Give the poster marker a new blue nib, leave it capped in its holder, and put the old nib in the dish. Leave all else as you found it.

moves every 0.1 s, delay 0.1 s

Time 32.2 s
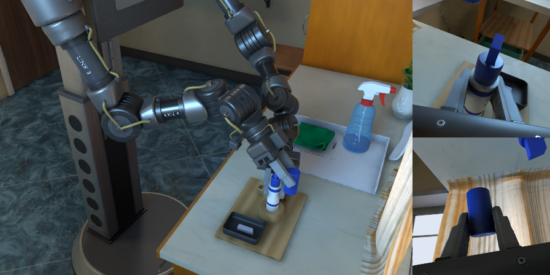C535 R548654429560570463545509589031e446636466 L541682444479536409402500522031e535621557

R488488544506507497500e507497502
R489497539e505498503
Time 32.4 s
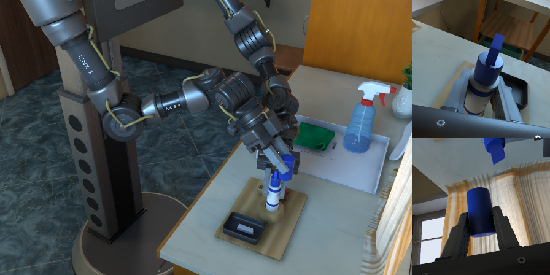C535 R546651438561570463551501586031e447635466 L541682444479536409402500522031e535621557

R493509524e496502504
R497517511e489505505
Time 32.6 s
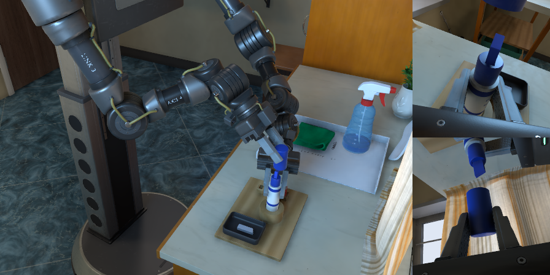C535 R543651446560570463552500585031e448635466 L541682444479536409402500522031e534621557

R499523502e484507501
R500523500e484507500
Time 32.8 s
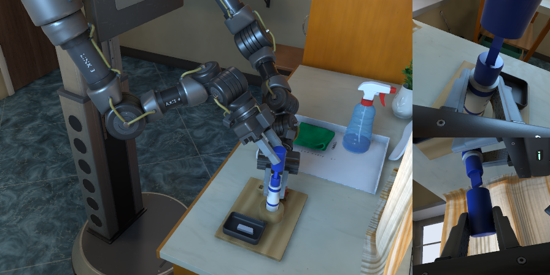C535 R543655447560571463552501585031e446636467 L541682444479536409402500522031e534621557

R500515500e489505500
R500506501e494502501
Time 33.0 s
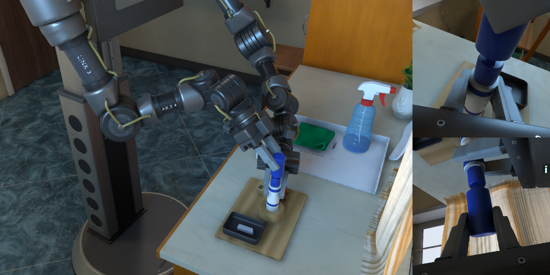C535 R543659447560571463552501585031e443637467 L541682444479536409402500522031e535621557

Re498501500
hold
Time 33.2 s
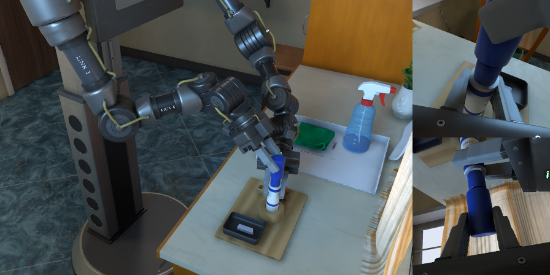C535 R543660447560571463552501585031e442637467 L541682444479536409402500522031e535621557

hold
R500505500
R500511500
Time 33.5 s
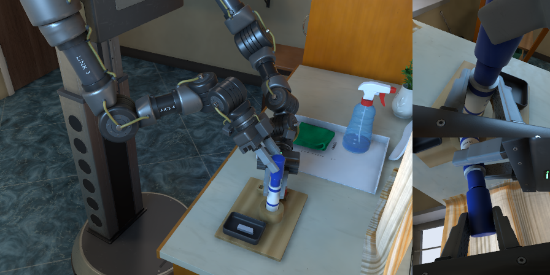C535 R543660447560571463552501585031e442638467 L541682444479536409402500522031e535621557

R500515500
R499516500
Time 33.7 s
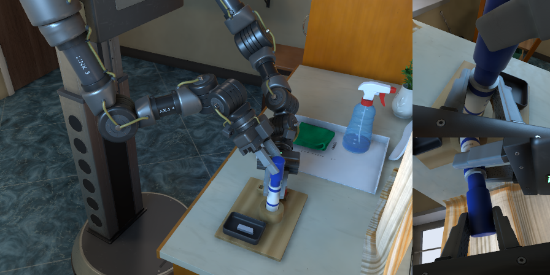C535 R543662447560571463552501585031e441638468 L541682444479536409402500522031e535621557

R499515500500500499500
R500513500
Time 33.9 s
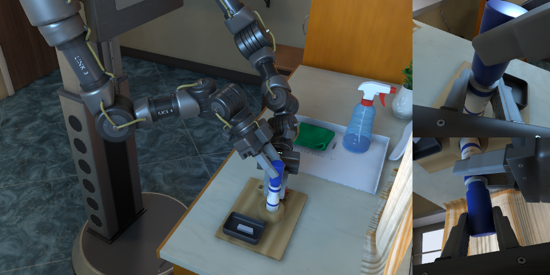C535 R543665447560571463552501585031e439638469 L541682444479536409402500522031e535621557

R500511500
R499513500 L500500500
